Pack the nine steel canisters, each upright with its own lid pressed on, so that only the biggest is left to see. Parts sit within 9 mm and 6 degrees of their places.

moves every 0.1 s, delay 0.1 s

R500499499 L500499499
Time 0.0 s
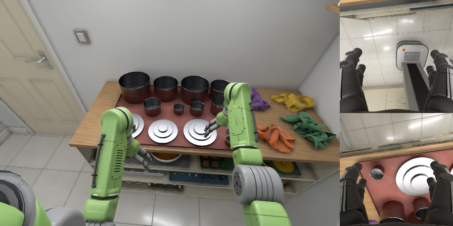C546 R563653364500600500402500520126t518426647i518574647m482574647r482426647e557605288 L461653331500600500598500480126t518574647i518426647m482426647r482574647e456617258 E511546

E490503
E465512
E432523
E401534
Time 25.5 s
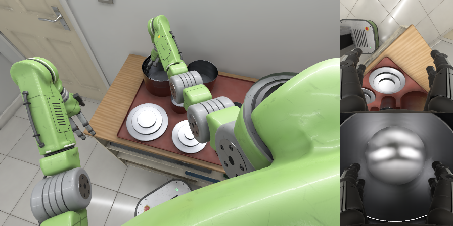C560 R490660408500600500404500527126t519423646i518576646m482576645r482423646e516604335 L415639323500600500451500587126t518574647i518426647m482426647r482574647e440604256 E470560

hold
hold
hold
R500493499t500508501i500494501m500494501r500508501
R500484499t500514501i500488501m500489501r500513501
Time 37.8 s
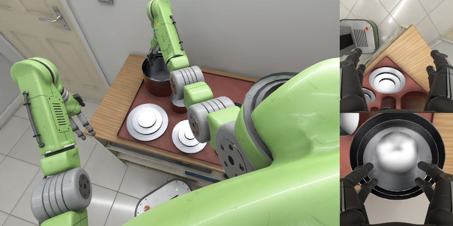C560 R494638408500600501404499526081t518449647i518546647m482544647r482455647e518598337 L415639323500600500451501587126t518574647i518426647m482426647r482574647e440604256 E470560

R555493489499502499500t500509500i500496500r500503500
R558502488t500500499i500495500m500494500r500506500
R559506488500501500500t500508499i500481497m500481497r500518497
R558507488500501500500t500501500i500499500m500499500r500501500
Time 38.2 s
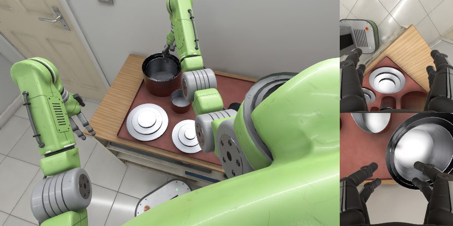C560 R513635405500600501404500528068t518457647i518541647m482540647r482460647e526600333 L415639323500600500451501587126t518574647i518426647m482426647r482574647e440604256 E470560

R557507488t500503500i500504500m500505500r500495500
R557507488499501499500i500509501
R557507488499502499500r500495500
R556507488500502499500
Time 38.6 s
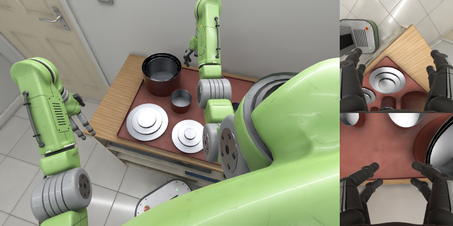C560 R541639400500600501405500530064t518460646i518539647m482539646r482461646e541604326 L415639324500600500451501587126t518574647i518426647m482426647r482574647e439604256 E470560

R556506489
R556505489500501499500
R557506488
R556506488500501500500
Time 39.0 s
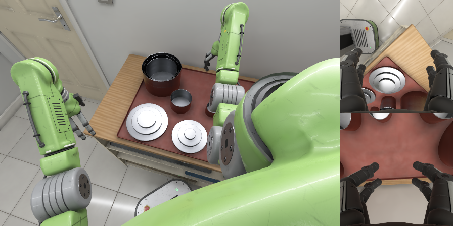C560 R565642395500600500405500532064t518460646i518540647m482540646r482460646e551606323 L415639324500600500451500587126t518574647i518426647m482426647r482574647e439604256 E470560

R556506489
R556506489500502499500
R556506489
R556506488
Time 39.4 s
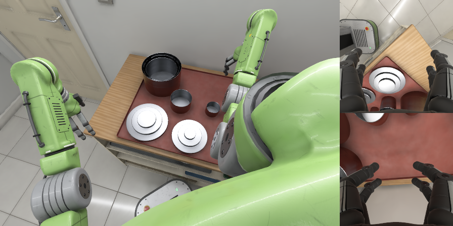C560 R589645391500600500406500533064t518460646i518540647m482540646r482460646e562606323 L415639324500600500451500587126t518574647i518426647m482426647r482574647e439604256 E470560

R556506488501501499500
R555506488501502499500
R556506488
R555505489
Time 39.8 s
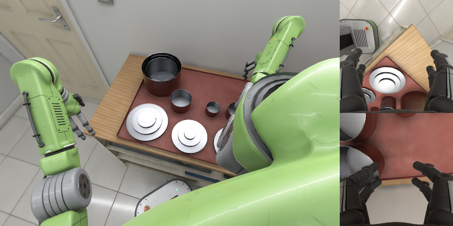C560 R613649387500600500406500535064t518460646i518540647m482540646r482460646e574604323 L415639324500600500451500587126t518574647i518426647m482426647r482574647e439604256 E470560

R550504490501501499500
R542504491
R532503493500501499500
R522501495
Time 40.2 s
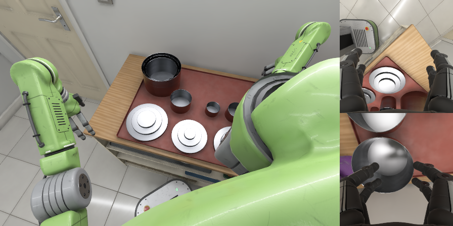C560 R632651383500600501407500536064t518460646i518540647m482540646r482460646e583599323 L415639324500600500451500587126t518574647i518426647m482426647r482574647e439604256 E470560

R511499497
hold
hold
R499499498
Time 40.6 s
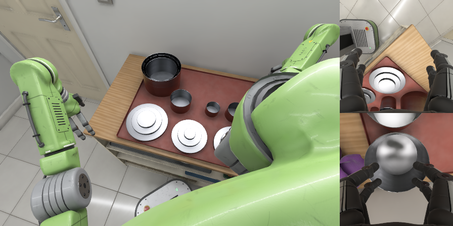C560 R638652382500600500407500536064t518460646i518540647m482540646r482460646e587596324 L414639324500600500451500587126t518574647i518426647m482426647r482574647e439604256 E470560

hold
hold
R499502498t500497500i500503500m500503500r500497500
R498506498500500501500t500494500i500506500m500506500r500494500
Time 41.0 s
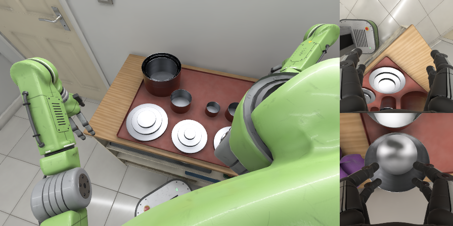C560 R638652382501600501407501536065t518459646i518541647m482541646r482459646e587597324 L415639324500600500451500587126t518574647i518426647m482426647r482574647e439604256 E470560

R498513498
R499519499
R499526499
R499529498
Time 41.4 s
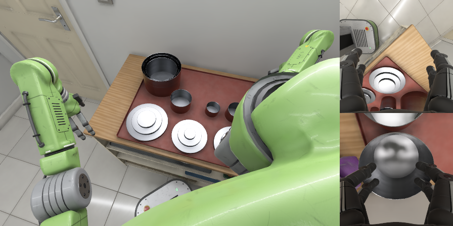C560 R638659382500600500407500536075t518454646i518545647m482546646r482454646e587598324 L415639324500600500451500587126t518574647i518426647m482426647r482574647e439604256 E470560

R499528498
R500522498
R499515498
R499508498
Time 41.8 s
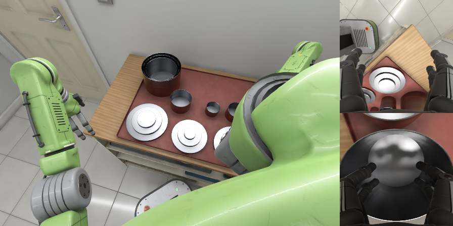C560 R638670382500600500407500536075t518454646i518546647m482546646r482454646e587600324 L415639324500600500451500587126t518574647i518426647m482426647r482574647e439604256 E470560

R499505498
hold
hold
Rt500499501i500501500m500501501
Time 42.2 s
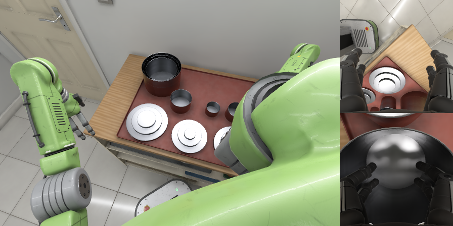C560 R638672382500600500407500536075t518454646i518545647m482545646r482454646e587599324 L415639324500600500451500587126t518574647i518426647m482426647r482574647e439604256 E470560

Rt500492500i500508500m500508500r500493500
Rt500486499i500512499m500512499
Rt500482497i500514498m500510499
Rt500481495i500514498m500511498
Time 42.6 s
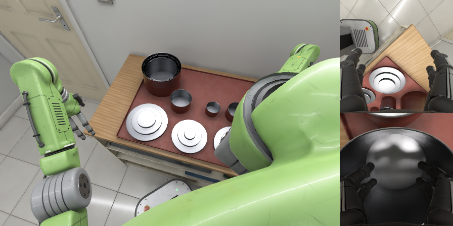C560 R638672382500600500407500536086t518448647i518550647m482550647r482449647e587600324 L415639324500600499451500587126t518574647i518426647m482426647r482574647e439604256 E470560

Rr500497500
Rt500487495i500511497m500508497r500496500
hold
hold
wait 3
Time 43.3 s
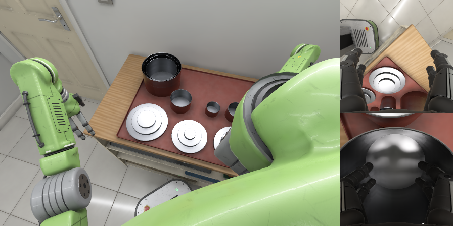C560 R638672382499600500407499536086t518448647i518550648m482548647r482447647e587600324 L415639324500600500451500587126t518574647i518426647m482426647r482574647e439604256 E470560

hold
hold
hold
R498498499
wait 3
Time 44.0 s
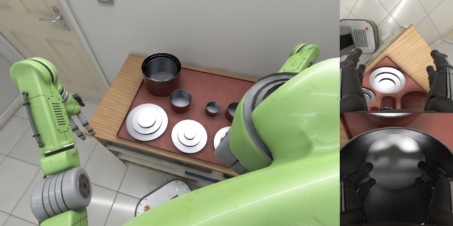C560 R637672382500600500407500536086t518448647i518550648m482548647r482447647e587600324 L414639324500600500451500587126t518574647i518426647m482426647r482574647e439604256 E470560

R499491498
R498482498
R498468499
R496456499
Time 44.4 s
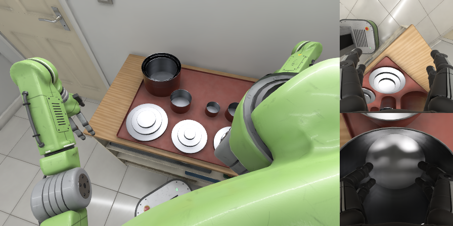C560 R637668382500600500407500536086t518448647i518550648m482548647r482447647e586600323 L414639324500600499451500587126t518574647i518426647m482426647r482574647e438604256 E470560

R488448500
R477448502
R464456505
R454467507
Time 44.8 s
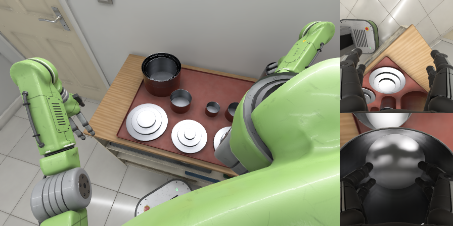C560 R630648383500600501407500536086t518448647i518550648m482548647r482447647e583599323 L414639324500600499451500587126t518574647i518426647m482426647r482574647e438604256 E470560

R447479508
R443486509
R442491509
R442492509
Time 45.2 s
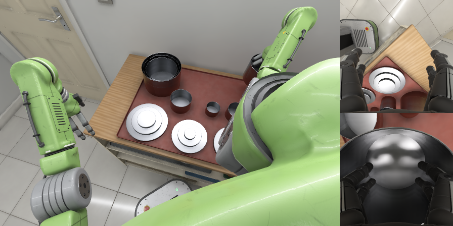C560 R606639388501600501407500536086t518448647i518550648m482548647r482447647e569602323 L415639324500600499451501587126t518574647i518426647m482426647r482574647e439604256 E470560

R442493508
R442493509
R442493509
R442492509
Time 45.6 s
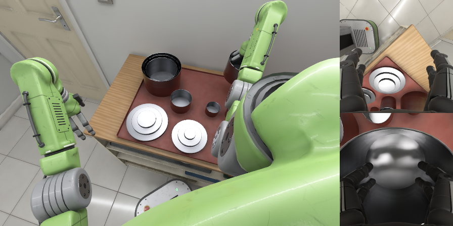C560 R584637392501600501407500536086t518448647i518550648m482548647r482447647e560602323 L415639324500600499451500587126t518574647i518426647m482426647r482574647e439604256 E470560

R443492508
R443493508
R443493508
R443492508
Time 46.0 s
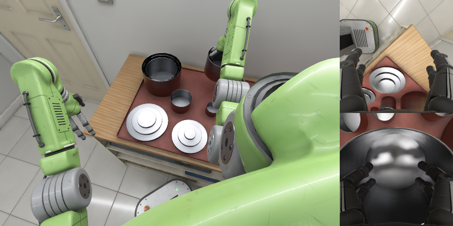C560 R557635397500600500407500536086t518448647i518550648m482548647r482447647e546600325 L415639324500600499451500587126t518574647i518426647m482426647r482574647e439604256 E470560

R443492508
R443492508
R443492508
R443492508
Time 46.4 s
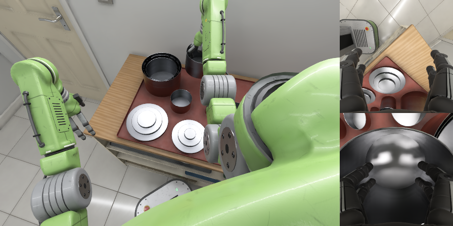C560 R533632401500600500407500536086t518448647i518550648m482548647r482447647e536598328 L415639324500600499451500587126t518574647i518426647m482426647r482574647e439604256 E470560

R443492508
R443492508
R444492508
R445493508
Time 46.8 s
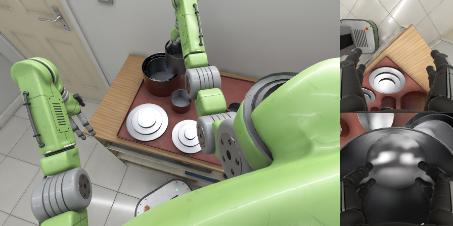C560 R512630405500600500407500536086t518448647i518550648m482548647r482447647e527596333 L415639323500600499451500587126t518574647i518426647m482426647r482574647e440604256 E470560

R450498507
R457503506
R474508503
R490510500
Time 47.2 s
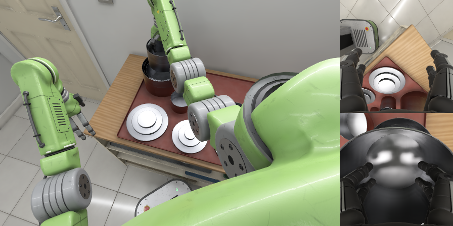C560 R492631408500600500407500536086t518448647i518550648m482548647r482447647e516593338 L415639323500600500451500587126t518574647i518426647m482426647r482574647e440604255 E470560

R500508498
hold
hold
hold
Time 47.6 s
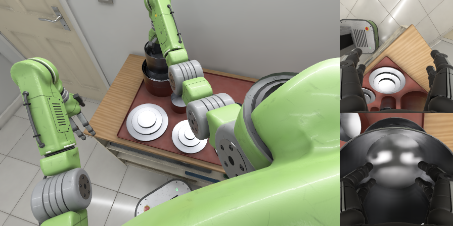C560 R490634408500600500407500536086t518448647i518550648m482548647r482447647e514596338 L415639323500600500451500587126t518574647i518426647m482426647r482574647e440604255 E470560

hold
hold
hold
hold
